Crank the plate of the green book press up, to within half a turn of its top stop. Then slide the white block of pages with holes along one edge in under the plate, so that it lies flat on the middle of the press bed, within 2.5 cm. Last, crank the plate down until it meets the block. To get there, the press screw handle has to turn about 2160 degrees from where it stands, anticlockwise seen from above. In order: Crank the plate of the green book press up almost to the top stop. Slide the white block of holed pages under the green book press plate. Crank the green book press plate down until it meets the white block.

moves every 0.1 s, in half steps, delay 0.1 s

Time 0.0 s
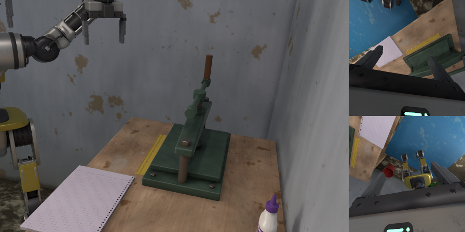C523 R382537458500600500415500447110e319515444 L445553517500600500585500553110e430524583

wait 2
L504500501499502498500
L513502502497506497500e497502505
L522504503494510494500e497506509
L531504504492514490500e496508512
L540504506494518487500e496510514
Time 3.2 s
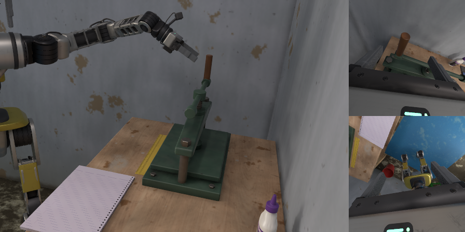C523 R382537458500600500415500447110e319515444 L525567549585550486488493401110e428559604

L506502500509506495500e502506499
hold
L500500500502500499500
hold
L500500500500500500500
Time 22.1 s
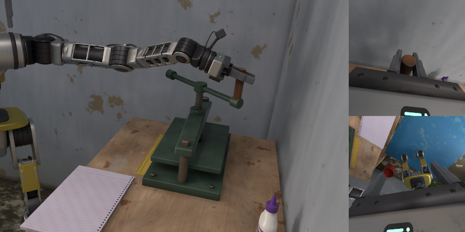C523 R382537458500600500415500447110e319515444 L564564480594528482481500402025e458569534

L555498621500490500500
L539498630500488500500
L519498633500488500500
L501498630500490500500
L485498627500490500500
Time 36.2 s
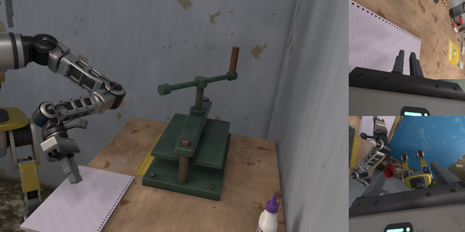C523 R382537458500600500415500447110e319515444 L441636434552566446477449417014e448603527

hold
hold
hold
hold
L500500500
L500510500
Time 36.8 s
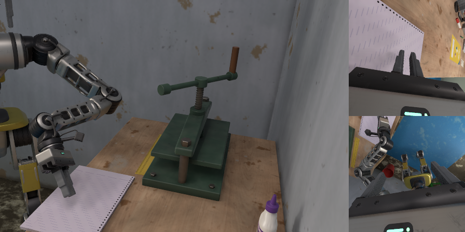C523 R382537458500600500415500447110e319515444 L439641430549567444479447418014e446606524

L499528498
L497538499
L499532498
L498526501
L500524500
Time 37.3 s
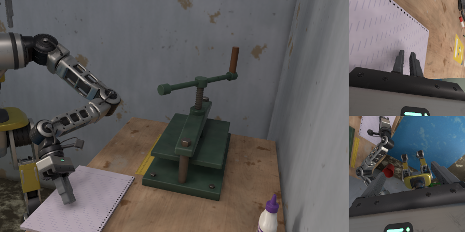C523 R382537458500600500415500447110e319515444 L438648430549567444479447418014e444608525

L492524501497496503500
L479524501489486512500
L464524499484480520500e481524494
L456524502483476525500
L457524504483476525500
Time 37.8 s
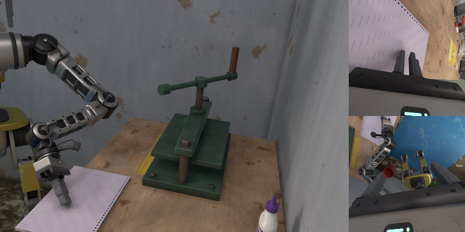C523 R381537458500600500415500447110e319515444 L434648429551563442491437423012e441612524

L460526505485476524500
L467524502489480518500
L480524504497490511500
hold
hold
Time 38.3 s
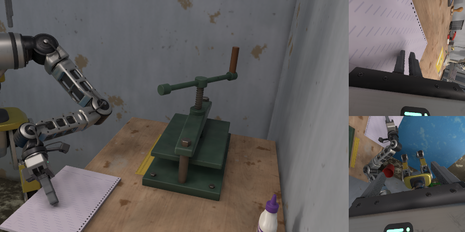C523 R381537458500600500415500447110e319515444 L428648430553562442511427432011e437617523

L497486503
L494452508504500505505
L487448525495496504500
L470474550487494504503
L456492570481492506500
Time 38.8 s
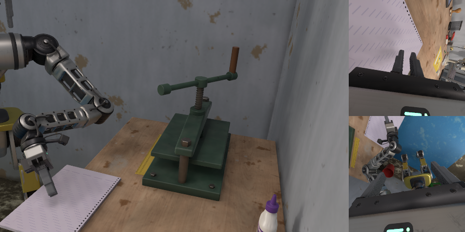C523 R382537458500600500415500447110e319515444 L425641434552563442514427433019e438616525

L452494579479490507503
L450494584477488508500
L450494584477488508507
L451500582477488506500e485522549
L459510573475488502517
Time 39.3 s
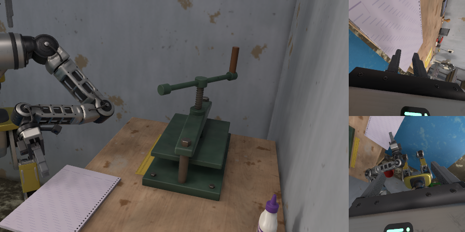C523 R382537458500600500415500447110e319515444 L412639455553554435524416451029e435623540

L475532546473488496500
L490554520473488490514
L499560504477488487500
L502552499481490487500
L502530499489496493500
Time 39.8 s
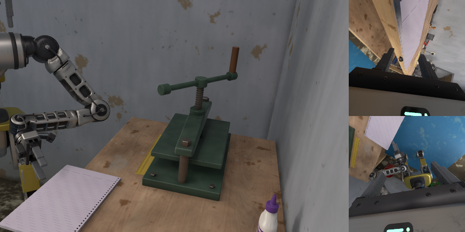C523 R382537458500600500415500447110e319515444 L408648463562536431523407472060e430628547

L502512499
L502502499500500500500
hold
L503500497497500499492
L516500486491498492500
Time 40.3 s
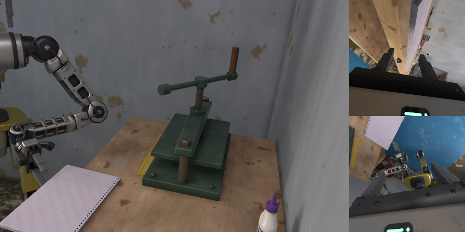C523 R382537458500600500415500447110e319515444 L408652463565531430521405477059e428629547

L533502472485496486491
L540502461481496481500e505498477
L542502461480496479492e502498474
L541502463480496479500e498500475
L537502467482496483500
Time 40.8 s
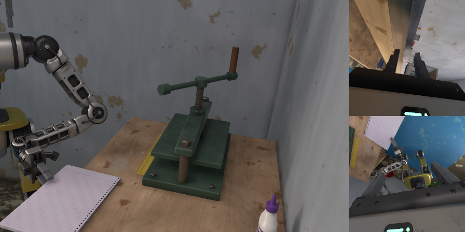C523 R382537458500600500415500447110e319515444 L417653455570510430507400493035e428629542

L523500480488498489500
hold
hold
L500500500500500500465
hold
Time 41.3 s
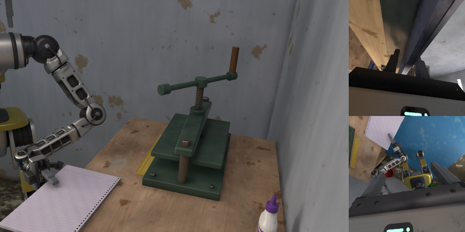C523 R382537458500600500415500447110e319515444 L421653452572500430500400500035e428629540

hold
hold
hold
hold
L512478498501500502500
L526454496501500504500
